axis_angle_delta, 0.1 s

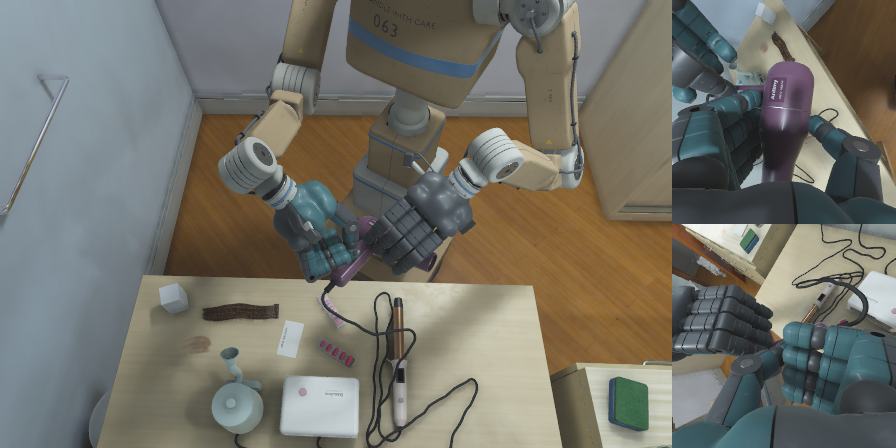R 581 152 1159, -16 64 -75, 83 -33 -45, 0, tips 0 6 178, 43 9 145, 14 9 145, -14 9 145, -43 9 145. L 500 211 1112, 56 -38 -74, -80 -1 -60, 63, tips 0 47 179, 43 -42 183, 14 -42 183, -14 -42 183, -43 -42 183. Camera 906 357 1949, -40 -29 -87, -54 84 -3

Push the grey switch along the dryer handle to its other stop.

right position: 0.1 -0.2 0.5; rotation: -0.16 0.84 0.51 0.7; thumb: 0.0 -0.8 0.4; index: 0.0 0.0 0.0; middle: 0.0 0.0 0.0; ring: 0.0 0.0 0.0; little: 0.0 0.0 0.0
left position: 0.3 0.0 0.4; rotation: -0.46 -0.64 0.61 1.3; gripper: 4.8; thumb: 0.0 -3.1 -0.7; index: 0.0 1.2 -0.2; middle: 0.0 1.1 -0.2; ring: 0.0 1.1 -0.2; little: 0.0 1.2 -0.2
